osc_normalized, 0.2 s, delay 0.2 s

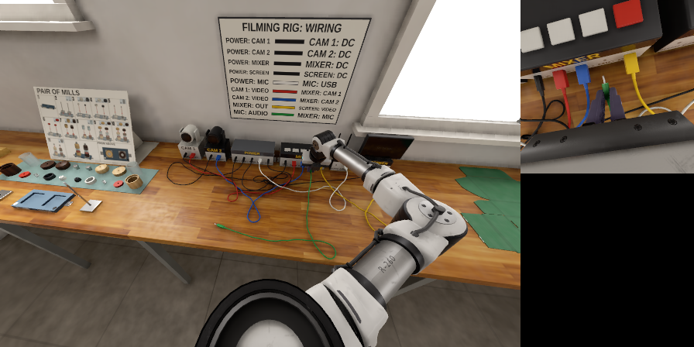R 872 -156 901, 36 -1 -93, 0 -100 1, 10. Base. Camera 251 10 1458, 71 8 -70, 12 -99 0

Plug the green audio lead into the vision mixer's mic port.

[0.056, -0.014, -0.006, 0.000, 0.000, 0.000, 1.00, 0.000, 0.000, 0.000]
